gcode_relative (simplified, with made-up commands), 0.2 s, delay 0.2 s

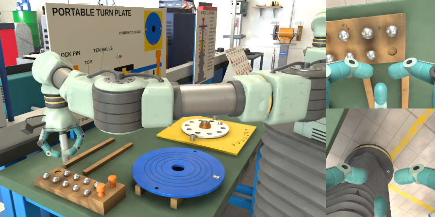R 342 -313 170, 0 0 -100, -83 -56 0, 40, tips 0 -28 133, 24 14 133, -24 13 133. L 423 626 60, 0 -2 -100, 59 81 -1, 23, tips 0 20 132, 17 -10 132, -17 -10 133. Base. Camera -299 743 424, 82 -48 -31, -50 -87 1

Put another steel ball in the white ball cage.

T1 G91 G1 X0.1 Y0.3 Z0.1 A0.0 B0.0 C0.0 S39.6
T2 G91 G1 X-0.3 Y6.8 Z-4.9 A-0.1 B-0.1 C0.4 S23.0
